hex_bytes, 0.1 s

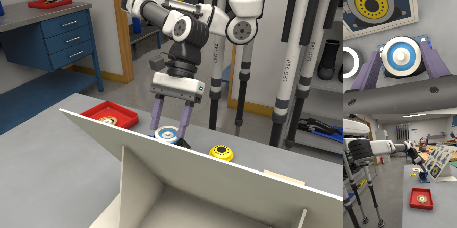R -19 359 508, -26 84 -48, -87 1 49, 60. Camera 462, -1 53 85, 100 3 0

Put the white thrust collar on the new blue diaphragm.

8008008008008008005E3
